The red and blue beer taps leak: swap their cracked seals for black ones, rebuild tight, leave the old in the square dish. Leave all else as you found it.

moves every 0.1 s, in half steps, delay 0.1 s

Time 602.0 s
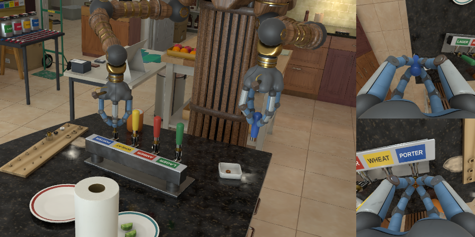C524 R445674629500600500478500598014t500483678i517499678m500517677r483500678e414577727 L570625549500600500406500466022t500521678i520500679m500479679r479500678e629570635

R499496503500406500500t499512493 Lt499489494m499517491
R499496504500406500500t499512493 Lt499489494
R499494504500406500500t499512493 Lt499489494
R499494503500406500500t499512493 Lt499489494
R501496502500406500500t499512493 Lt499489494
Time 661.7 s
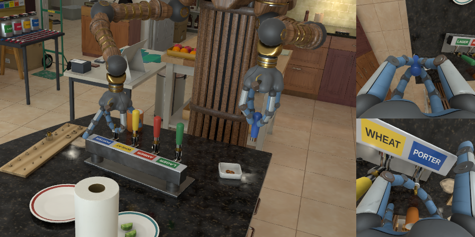C524 R445684629500600500439500579014t500483662i633500669m500516662r380500674e415581725 L570625549500600500406500466022t500521678i520501679m500479678r479500678e629570635

R501498504t500497500m500503500 Lt498488494
R499496504t500495500m500505500 Lt498488494
R499492503t500491500i506500495m500509500r488500493 Lt498488493
R501488502t500492501i508500494r481500489 Lt498488493
R501482502500496500500i509500493m500506501r481500488 Lt498488493
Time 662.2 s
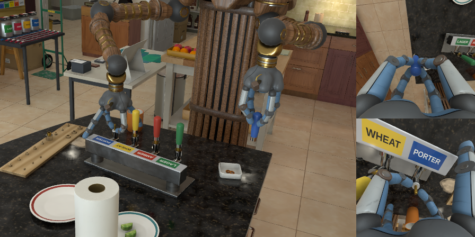C524 R445683629500600500439500579028t500476662i635500667m500523662r374500671e415580725 L570625549500600500406500466022t500521678i520501679m500479678r479500678e629569635

R499476504500494500500i508500493r486500490 Lt498489494r517500491
R499472504500492500500i506500495 Lt498489494
R499472503500492500500i504500496r495500496 Lt498488494
R499472503500492500500i505500496 Lt498488494
R499470503500492500500 Lt498488494
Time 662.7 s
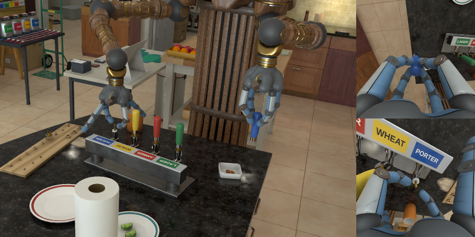C524 R445677629500600500434500575036t500472663i643500661m500527663r355500658e415577726 L570625549500600500406500466022t500521678i520501679m500479678r478500678e629569635

R501458502500492500500r500500499 Lt498488493r518500490
R501444504500494500500 Lt498488493
R499426504500494500500r499500499 Lt498488493
R499410504500492500500r497500497 Lt498488494r517500491
R501398502500492500500r497500497 Lt498488494
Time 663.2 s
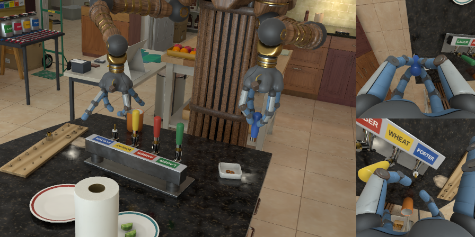C524 R445662629500600499428500570036t500472663i646500657m500527663r358500661e414569728 L570625549500600500406500466022t500521678i520501679m500479678r479500678e629569635

R499396503502492499500r495500496 Lt498488494
R491406505502494499500r497500497 Lt498488493r518500490
R482420508 Lt498488493
R464444514r495500496 Lt498488493
R450472520500504500500r495500496 Lt498488494r517500491
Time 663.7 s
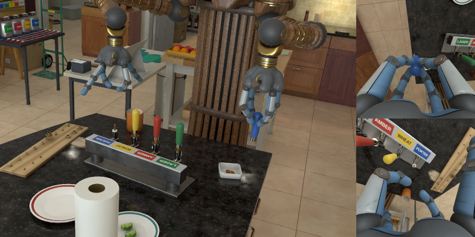C524 R442637630500600500425500566036t500472663i646500657m500527663r359500662e414556731 L570625549500600500406500466022t500521678i520501679m500479678r479500678e629569635

R435504525500508500500 Lt498488494
R423528527500510500500 Lt498488494
R417544529500512500500 Lt498488493r518500490
R415552530500512500500 Lt498488493
R415554530500512500500 Lt498488493
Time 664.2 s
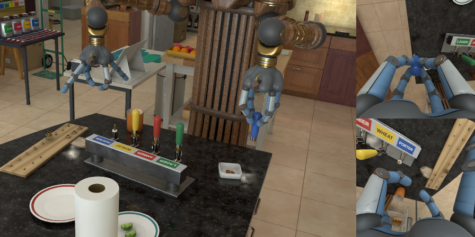C524 R422642637500600500431500572036t500472663i646500657m500527663r354500657e408558740 L570625549500600500406500466022t500521678i520501679m500479678r479500678e629570635

R417554531500512500500 Lt498488494r517500491
R417554531500512500500 Lt498488494
R417554531498512501500 Lt498488494
R417552529499512503500 Lt498488493r518500490
R417554529501514502500 Lt498488493
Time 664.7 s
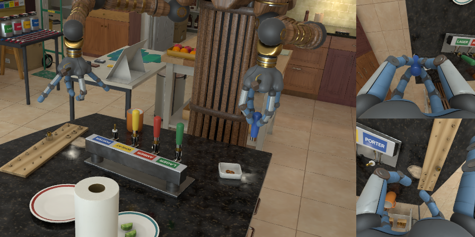C524 R399658644501600500440500580036t500472663i646500657m500527663r354500657e402567748 L570625549500600500406500466022t500521678i520501679m500479678r479500678e629569635

R419552528500514500500 Lt498488493
R419554528498512501500 Lt498488494r517500491
R423550527499510503500 Lt498488494
R431544527499508503500 Lt498488494
R445534520499506503500 Lt498488493i485500492
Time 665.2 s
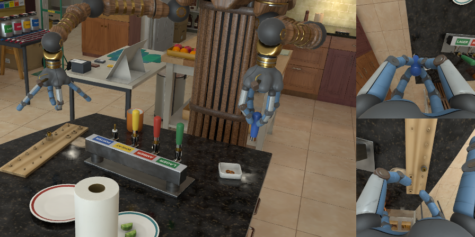C524 R376672651501600500449500586036t500472663i646500657m500527663r354500657e399577751 L569625549500600500406500466022t500521678i520501679m500479678r478500678e629570635

R459524515 Lt498488493
R478512509 Lt498488493
Lt498488494
R503498501 Lt498488494
Lt498488494
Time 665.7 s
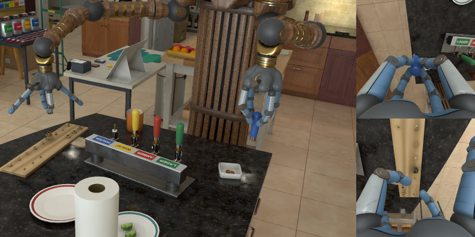C524 R368678653500600500451500587036t500472663i646500657m500527663r354500657e399582752 L569625549500600500406500466022t500521678i520500679m500479678r478500678e629569635

Lt498488494
Lt498488494
R503496503 Lt498488493
R505496503 Lt498488493
Lt498488493
Lt498489494m500517491
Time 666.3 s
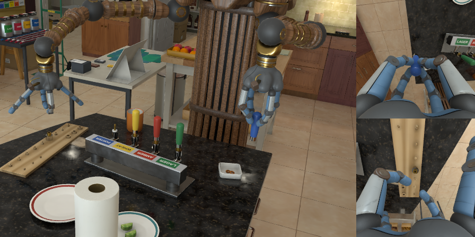C524 R369677653500600500451500587036t500472663i646500657m500527663r354500657e399582752 L569625549500600500406500466022t500521678i520500679m500479678r478500678e629569635

Lt498489494
R503498501 Lt498488494
Rt500499501i499500501m500502501r501500501 Lt498488494
Rt500486510i493500506m500514510r507500506 Lt498488494
Rt500462518i481500514m500541519r519500514 Lt498488493i485501492r518500490
Rt500434516i470500518m500567516r530500518 Lt498488493
Rt500436505i471500515m500565505r529500515 Lt498488493
Rt500457498i481500509m500545497 Lt498489494
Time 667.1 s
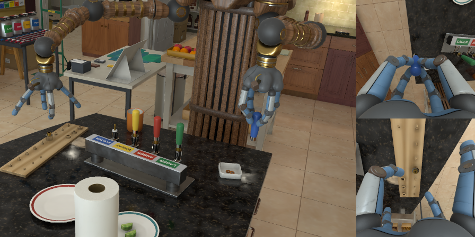C524 R369677653500600500451500587112t500434682i629500670m500565682r371500670e399582752 L569625549500600500406500466022t500521678i520501679m500479678r479500678e629569635

Rt500481496 Lt498489494r517500491
Lt498488494
Lt498488494
Rt500509500i495500500m500496500r505500501 Lt498488494
R503500503t500514500i490500500m500491500r511500501 Lt498488493r518500490
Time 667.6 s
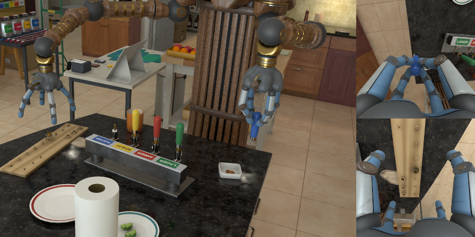C524 R369677653500600500451500587195t500390679i610500679m500610679r389500678e399582752 L569625549500600500406500466022t500521678i520501679m500479678r479500678e629569635

R503502503i489500500m500489500r513500501 Lt498488493
R501504502t500507500i489500500m500490500r511500500 Lt498488493
R501506502t500504500i489500500m500490500r510500500 Lt498489494r517500491
R503506501t500504500i489500499m500490499r510500499 Lt498488494m499517491
R503506501500502500500t500504500i489500500m500490500r510500500 Lt498488494
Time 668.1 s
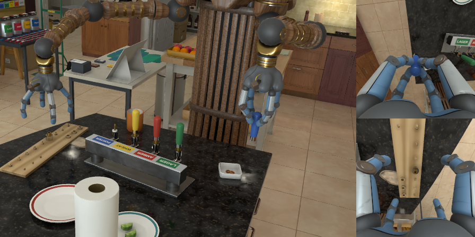C524 R369679653500600500451500587170t500406679i594500679m500595679r406500679e399582752 L569625549500600500406500466022t500521678i520501679m500479678r479500678e629569635

R503508503t500506500i489500500m500489500r511500500 Lt498488494
R503510503t500507500i488500500m500488500r512500500 Lt498488493
R501510502t500508500i488500500m500489500r511500500 Lt498488493
R501510502t500508500i488500500m500489500r511500500 Lt498488493
R503512503t500508500i488500500m500488500r512500500 Lt498488494
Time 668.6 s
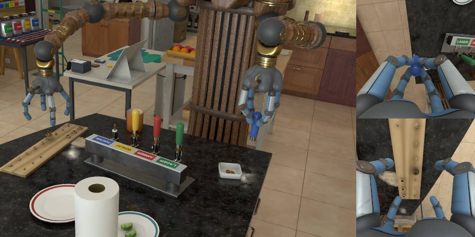C524 R369682653500600500451500587143t500415679i577500679m500578679r423500679e400584751 L569625549500600500406500466022t500521678i520501679m500479678r479500678e629569635

R503512503500500500500t500509500i488500500m500488500r512500500 Lt498488494
R501514504t500509500i488500500m500488500r512500500 Lt498488494
R501514502t500509500i488500500m500488500r512500500 Lt498488494
R501514502t500511500i488500500m500488500r512500500 Lt498488493
R503514503t500512500i488500500m500487500r513500500 Lt498488493
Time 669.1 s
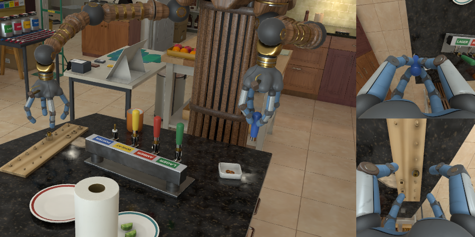C524 R369686653500600500451500587112t500429679i559500679m500561679r440500679e400587750 L569625549500600500406500466022t500521678i520501679m500479678r479500678e629569635

R503514503t500512500i488500500m500487500r513500500 Lt498488493
R503512503t500512500i488500500m500487500r513500500 Lt498489494
R501512504t500513500i487500500m500487500r513500500 Lt498488494r518501491
R501510502500502500500t500513500i487500500m500487500r513500500 Lt498488494i485500493
R503510501t500513500i489500500m500488500r512500500 Lt498488494
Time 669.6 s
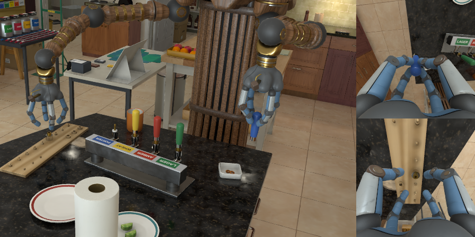C524 R369690653500600500451500587074t500448679i541500679m500542679r459500679e400589750 L569625549500600500406500466022t500521678i520501679m500479678r479500678e629569635

R503508501t500513500i494500500m500494500r506500500 Lt498488493
R503508501t500513499i496500499m500495499r504500499 Lt498488493r517500490
R503506501t500502499i495500498m500494498r505500498 Lt498488494r517500491
R503506503t500501500i499500500m500498500r501500500 Lt498488494
R503504503t500501500 Lt498488494r516500491
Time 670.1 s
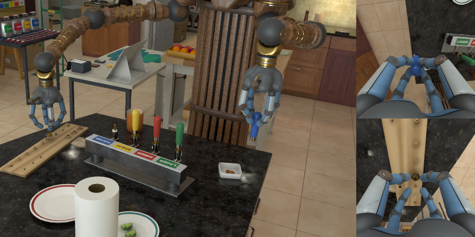C524 R369693653500600500452500588044t500467678i530500679m500530679r470500679e401591749 L569625549500600500406500466022t500521678i520500679m500479678r479500678e629569635

R503504503t500505499i497500499m500497499r503500499 Lt498488493
R503502501t500501500i501500500m500501500r499500500 Lt498488493r517500491
Rt500501500i500501500m500501500r500499500 Lt498488493i485501492
Rt500502500i497500499m500497499r503500499 Lt498488494
R501498504t500504498i493500497m500493497r507500497 Lt498488494
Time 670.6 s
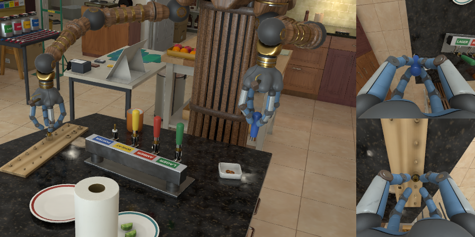C524 R369695653500600500452500588042t500468678i529500678m500529679r471500679e401592749 L569625549500600500406500466022t500521678i520500679m500479678r478500678e629569635

Rt500502500i501500500m500501500r499500500 Lt498488494
Rt500500501 Lt498488494
Ri505500502r495500502 Lt498488493
Lt498488493
Lt498488493m499516491
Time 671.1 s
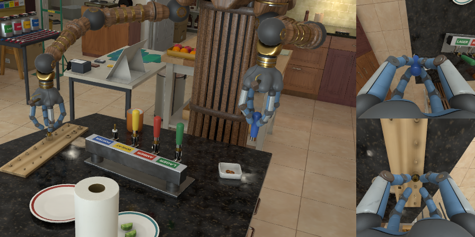C524 R369695653500600500452500588039t500470679i529500678m500529678r471500678e401592749 L569625549500600500406500466022t500521678i520501679m500479678r478500678e629569635

Lt498488494
Lt498488494
Lt498488494
Lt498488493
Lt498488493
Lt498488493
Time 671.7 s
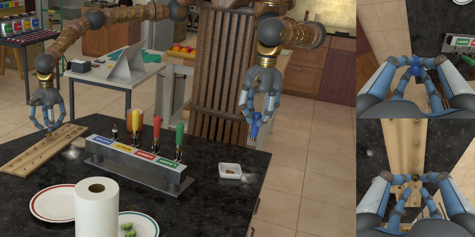C524 R369695653500600500452500588040t500470679i529500679m500529678r471500679e401592749 L569625549500600500406500466022t500521678i520501679m500479678r478500678e629569635

Lt498488494
R503506501 Lt498488494
R503516501 Lt498488494
R503526501 Lt498488494
R503534501 Lt498488493
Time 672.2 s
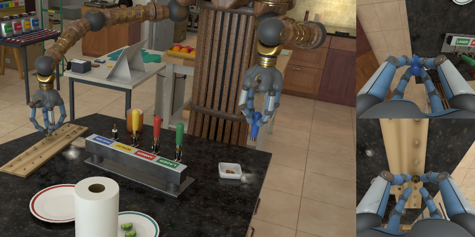C524 R369697653500600500452500588040t500470679i529500679m500529678r471500679e402593748 L569625549500600500406500466022t500521678i520501679m500479678r478500678e629569635

R503536503 Lt498488493
R501532504 Lt498488493
R501522502 Lt498488494
R503516503 Lt498488494
R503508503 Lt498488494
